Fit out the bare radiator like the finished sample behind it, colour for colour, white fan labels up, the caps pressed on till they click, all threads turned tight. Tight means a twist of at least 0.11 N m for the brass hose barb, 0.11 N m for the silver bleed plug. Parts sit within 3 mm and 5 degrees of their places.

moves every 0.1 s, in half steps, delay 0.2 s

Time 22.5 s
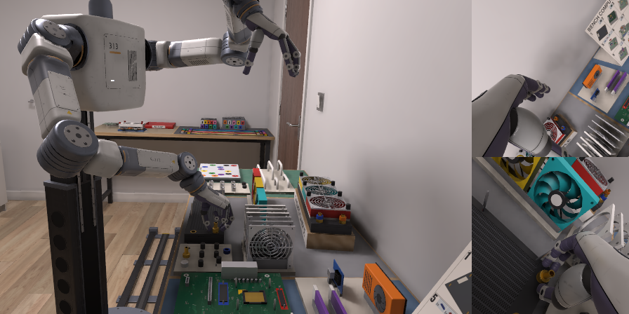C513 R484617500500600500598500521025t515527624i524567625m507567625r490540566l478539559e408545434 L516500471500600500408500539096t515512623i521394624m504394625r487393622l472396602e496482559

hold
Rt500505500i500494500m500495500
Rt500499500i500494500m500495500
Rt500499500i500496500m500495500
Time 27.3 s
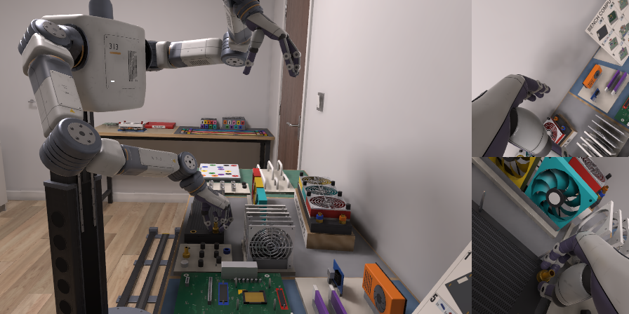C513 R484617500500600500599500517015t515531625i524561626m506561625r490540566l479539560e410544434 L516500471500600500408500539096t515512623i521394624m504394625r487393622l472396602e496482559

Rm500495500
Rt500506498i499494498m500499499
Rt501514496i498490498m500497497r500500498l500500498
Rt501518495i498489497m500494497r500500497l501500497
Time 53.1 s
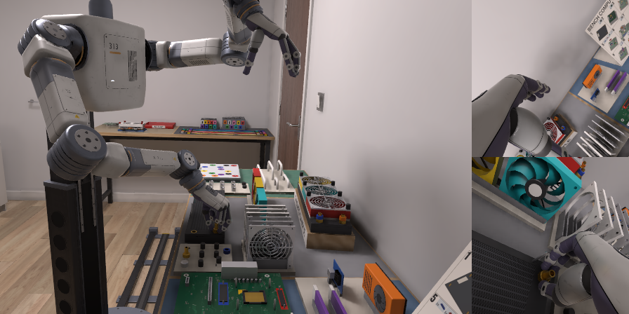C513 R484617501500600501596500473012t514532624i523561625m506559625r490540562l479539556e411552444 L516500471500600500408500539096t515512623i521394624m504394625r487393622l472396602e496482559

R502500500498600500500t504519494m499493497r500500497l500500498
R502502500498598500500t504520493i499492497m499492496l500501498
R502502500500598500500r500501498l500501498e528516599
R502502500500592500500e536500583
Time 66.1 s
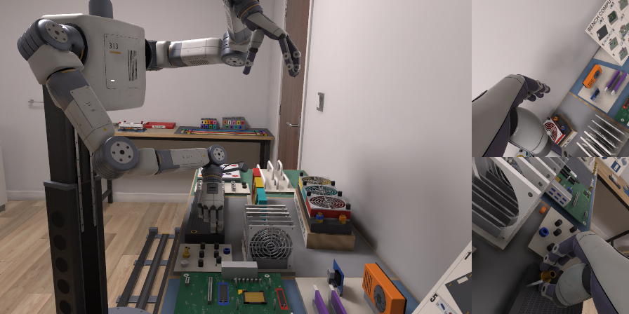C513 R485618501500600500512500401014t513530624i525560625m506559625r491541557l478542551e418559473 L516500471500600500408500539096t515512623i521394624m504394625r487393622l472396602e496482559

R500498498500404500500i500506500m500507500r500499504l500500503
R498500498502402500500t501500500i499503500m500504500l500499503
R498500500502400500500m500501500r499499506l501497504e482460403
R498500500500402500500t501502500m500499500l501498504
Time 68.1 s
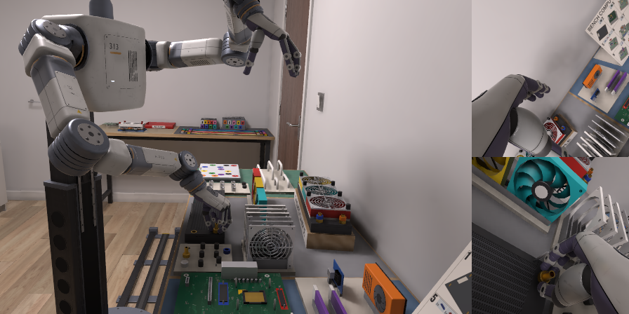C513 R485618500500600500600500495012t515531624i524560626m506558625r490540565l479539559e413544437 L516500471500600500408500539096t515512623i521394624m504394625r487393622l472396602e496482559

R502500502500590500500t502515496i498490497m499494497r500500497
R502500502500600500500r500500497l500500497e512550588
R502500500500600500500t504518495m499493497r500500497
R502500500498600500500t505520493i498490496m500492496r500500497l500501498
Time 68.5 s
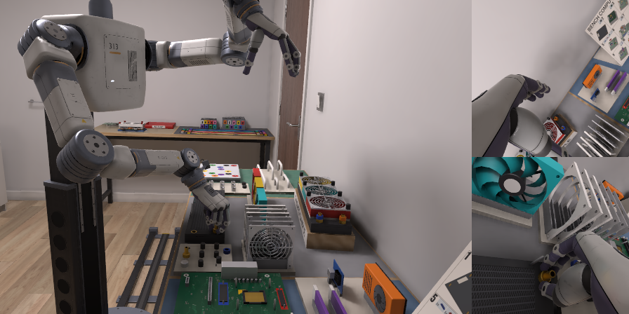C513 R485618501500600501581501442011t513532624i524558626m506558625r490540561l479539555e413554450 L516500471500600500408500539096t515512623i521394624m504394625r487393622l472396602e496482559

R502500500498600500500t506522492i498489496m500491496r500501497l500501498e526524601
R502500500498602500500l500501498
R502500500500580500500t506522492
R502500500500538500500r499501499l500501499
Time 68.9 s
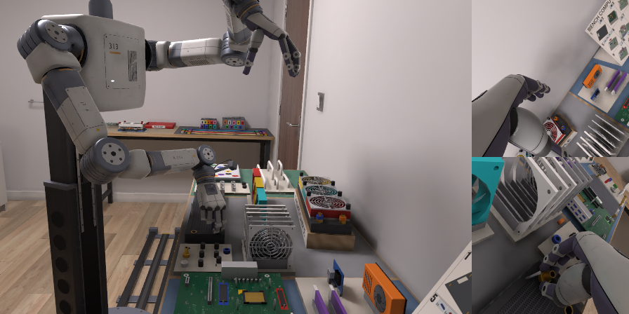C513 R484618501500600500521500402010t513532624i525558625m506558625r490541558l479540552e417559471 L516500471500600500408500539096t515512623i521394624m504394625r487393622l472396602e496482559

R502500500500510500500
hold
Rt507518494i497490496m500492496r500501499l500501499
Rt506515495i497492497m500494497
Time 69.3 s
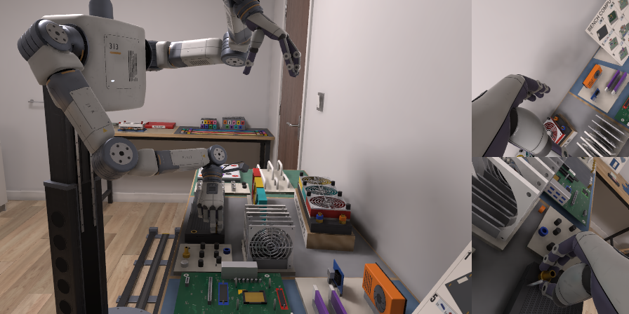C513 R484618501500600500504500400010t513532624i525558626m506558625r490542557l478541551e418560476 L516500471500600500408500539096t515512623i521394624m504394625r487393622l472396602e496482559

Rt505512497i498494498m500495498
R504500500500496500500t501504499i500497499m500498499
R504500500500486500500t499499500i501501500m500501500r500499501l500499501
R504498500500456500500t499498500i500503500m500503500e492494456
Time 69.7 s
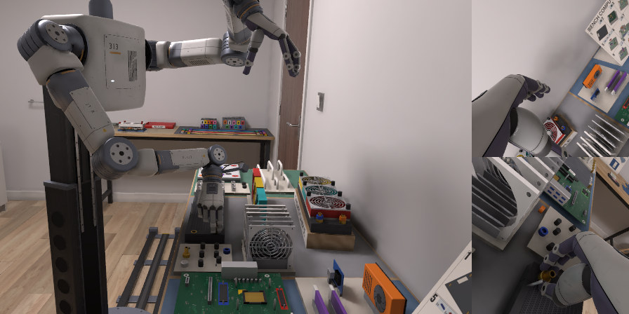C513 R484618501500600500505500400012t514531624i525559626m506558625r490542556l478542551e418560475 L516500471500600500408500539096t515512623i521394624m504394625r487393622l472396602e496482559

R504498500500426500500t500496500i500505500m500505500
R500498500500412500500t501496500i499506500m500507500r500500503l500500501
R498500498500406500500t502497500r500499503l501498505e480478407
R498500498500406500500t502500500m500502500r500501505
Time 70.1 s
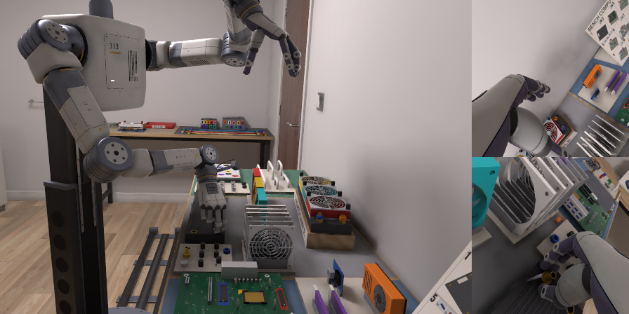C513 R485617501500600500548500412021t513527624i525564626m506564625r490541558l478541552e416558463 L516500471500600500408500539096t515512623i521394624m504394625r487393622l472396602e496482559

R498500498500406500500r500499505l501500502e486460409
R500500500502408500500t500502500r500499504l500500502
R500500500502408500500t500501500r500499503
R500500500502408500500r500500502e501440430
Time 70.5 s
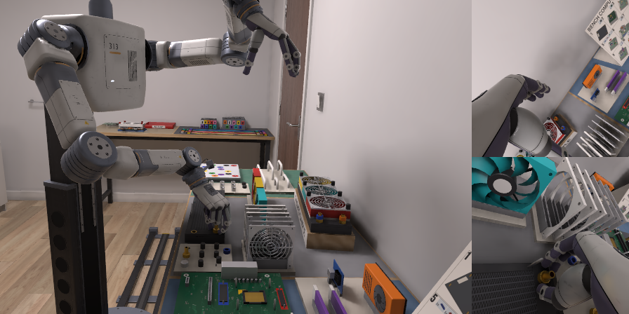C513 R485617500500600499593500463024t515527624i524566626m506566625r490540564l478540556e413550444 L516500471500600500408500539096t515512623i521394624m504394625r487393622l472396602e496482559

R500502500502414500500l501500502
R502504498500446500500
R502506498500480500500
Rl500500501
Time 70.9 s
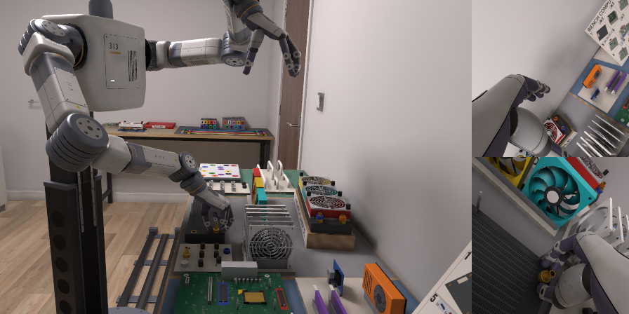C513 R485618500500600500598500519023t515527624i524566626m506566625r490540566l479539559e414540433 L516500471500600500408500539096t515512623i521394624m504394625r487393622l472396602e496482559

hold
hold
hold
R500502500502502496500t500505500i500494500m500495500
R498502500502502494500
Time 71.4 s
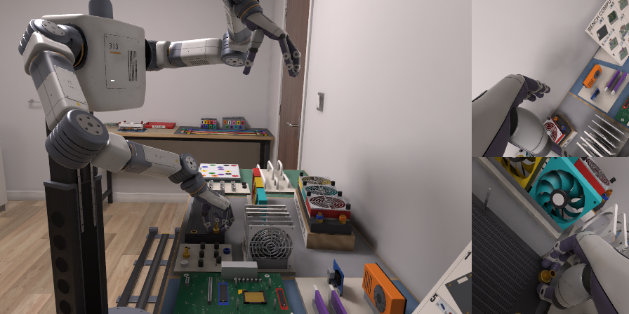C513 R485618500500600500598500521023t515528624i524566626m506566625r490540566l479539560e414539433 L516500471500600500408500539096t515512623i521394624m504394625r487393622l472396602e496482559

R498502500502500494500t500506500i499494500m500495500
Rt501505500i499495500m500495500
R500504500500502500500t501502499i499497499m500499499
Rt501512496i499492497m499495497r500500499l500500499
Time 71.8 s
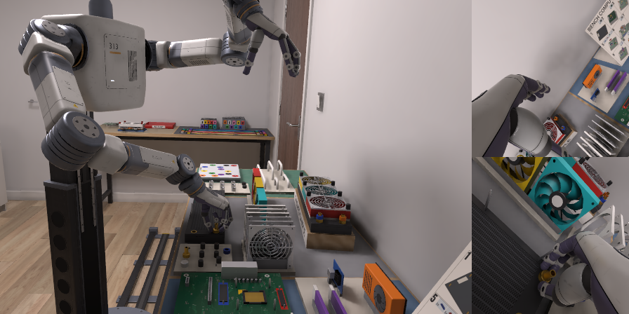C513 R484617501504600501598496522014t515531625i524561626m507561626r490540566l479539560e412540432 L516500471500600500408500539096t515512623i521394624m504394625r487393622l472396602e496482559

Rt503523491i498488495m499490495r500500497l501500497
R500502498500504500500t504529488i497485494m499487494
R500502500500522500500i497485494r500500497l501500497
R502502500500540500500r500500497e491530524
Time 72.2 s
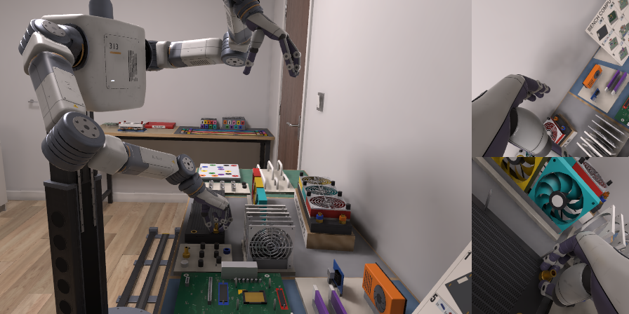C513 R484618501503600501598497520011t515534624i524560626m506560624r490540563l479539557e412540432 L516500471500600500408500539096t515512623i521394624m504394625r487393622l472396602e496482559

R502502500500544500500r500500497l500500498
R502502502500540500500r500500497l500500498
R502502500500538500500
R502502502500538500500r500501497l500501498
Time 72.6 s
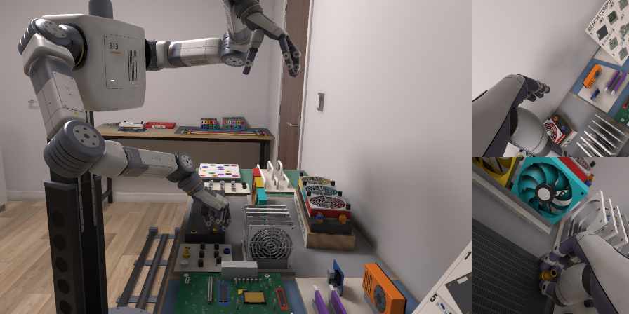C513 R484618501503600500600497492010t514534624i524559625m505559624r490540560l479539554e410547438 L516500471500600500408500539096t515512623i521394624m504394625r487393622l472396602e496482559

R502502502500536500500e503522530
R502502500500536500500
R502502500500536500500r499501499l500501499
R502502500500536500500
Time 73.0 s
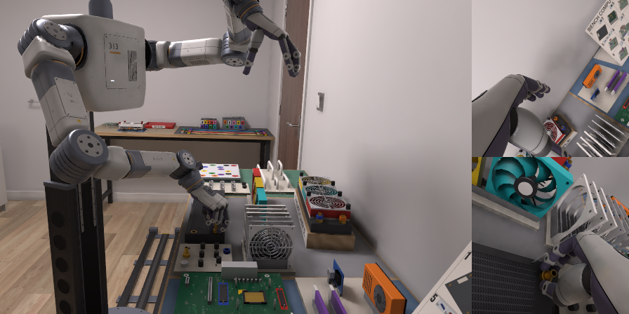C513 R484618501503600499594497466010t513534624i524559625m505560624r491541557l479540552e410552444 L516500471500600500408500539096t515512623i521394624m504394625r487393622l472396602e496482559

R502502500500536500500
R502502500498536500500i497485494r500502499l500501499e510514536
R502502500498536500500
R502502500500536500500
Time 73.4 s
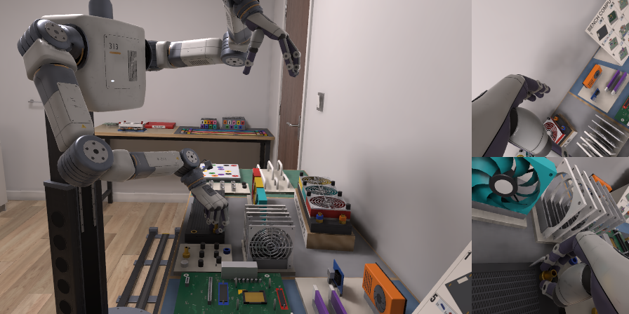C513 R484618501503600498582497442010t513534624i524559625m505560625r490542557l478541552e411556452 L516500471500600500408500539096t515512623i521394624m504394625r487393622l472396602e496482559

R502502500500536500500
R502502500500536500500
R502502500500536500500
R502502500500536500500e514506535
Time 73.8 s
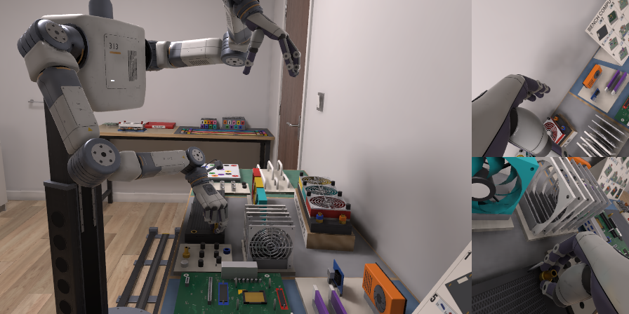C513 R485618501502600498564497423010t513534624i524559625m505560625r490543556l478542551e412559460 L516500471500600500408500539096t515512623i521394624m504394625r487393622l472396602e496482559

R502502500500536500500
R502502498500534500500
R502502498500536500500
R500502500498534500500t508528488m500487494
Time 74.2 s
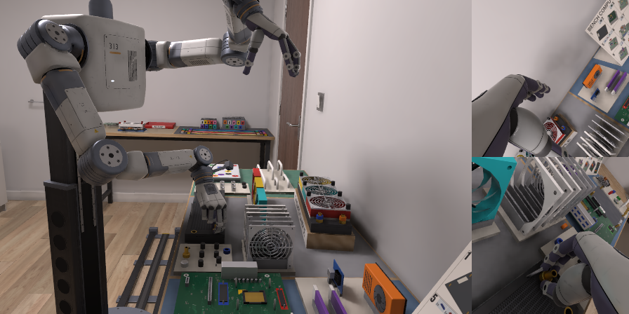C513 R485618501501600498541497409010t512534624i524558625m505560625r490543556l478542551e415560467 L516500471500600500408500539096t515512623i521394624m504394625r487393622l472396602e496482559

R500502500498520500500
R500502498500508500500
hold
hold
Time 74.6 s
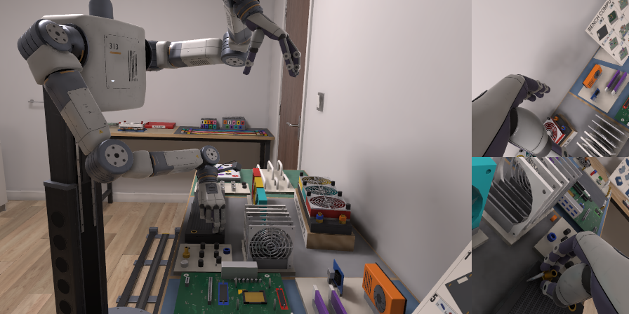C513 R485618501501600497526497403010t512534624i524559625m506560625r490543556l478542551e416561472 L516500471500600500408500539096t515512623i521394624m504394625r487393622l472396602e496482559

R502502502500506500500
R504502504500514500500
R504502504500520500500
R502502504500518500500e517492513
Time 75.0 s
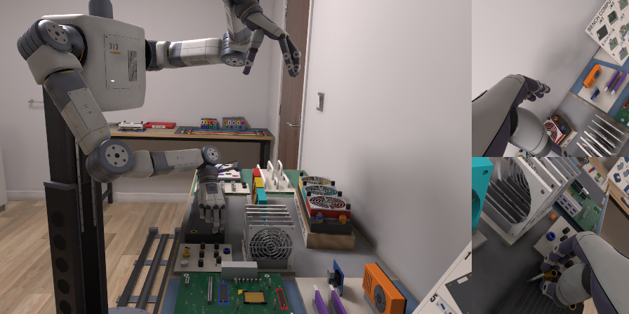C513 R485618501501600497521497402010t512534624i524559625m506560625r490543556l478542551e416561474 L516500471500600500408500539096t515512623i521394624m504394625r487393622l472396602e496482559

R502502504500510500500
hold
Rt509527489
hold
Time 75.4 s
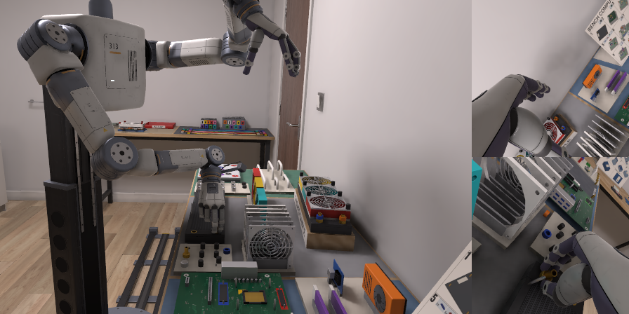C513 R485618501500600496513496401010t512534623i524559625m506560625r490543556l478542551e418560476 L516500471500600500408500539096t515512623i521394624m504394625r487393622l472396602e496482559

R502502504500502500500
R504502504500510500500e512492503
R504502504500518498500e520488505
hold
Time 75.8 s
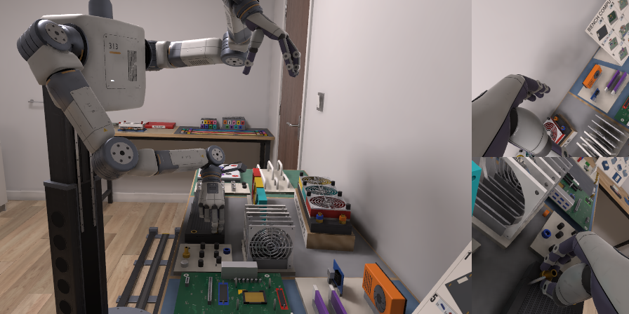C513 R485618501500600496509496401010t513534624i524559625m506560625r490543556l478542551e419559476 L516500471500600500408500539096t515512623i521394624m504394625r487393622l472396602e496482559

R502502504502504500500
hold
hold
R502500502504496500500t505514496i498492497m500493497
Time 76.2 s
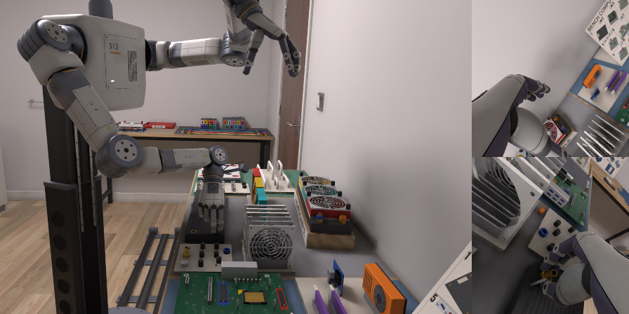C513 R485618501500600497504497400010t512534624i524559625m506560625r490543556l478542551e421558476 L516500471500600500408500539096t515512623i521394624m504394625r487393622l472396602e496482559

R500498502508486500500t499500500i500499500m500499500
R500498502506456500500t500498500i500502500m500502500
R500496502502424500500t500497500i500504500m500504500e483490425
R500496502500408500500t500495500i500505500m500505500r500499502l500499501
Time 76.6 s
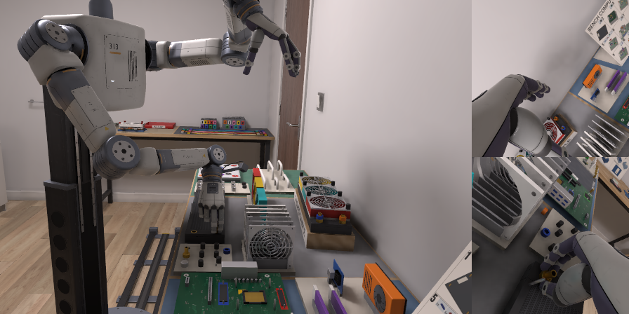C513 R485618501500600500518500402014t513532624i524561626m506562625r490543556l478542551e419559471 L516500471500600500408500539096t515512623i521394624m504394625r487393622l472396602e496482559

R500500500500406500500t501496500m500504500r500500504l501498505
R500502500500406500500t502498500i500502500m500501500r500499503l500499503e484468407
R500502500502412500500r500498506l501498503
R500502498502444500500r500498505l501498503
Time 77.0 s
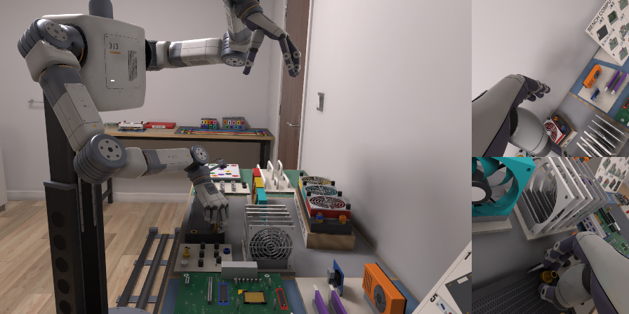C513 R485617502500600499577500436023t514528624i524566626m506567625r490542559l478540554e416554452 L516500471500600500408500539096t515512623i521394624m504394625r487393622l472396602e496482559

Rr500499505
R500498502r500500502
R500498502500500500500r500500502l500500502
R500500500
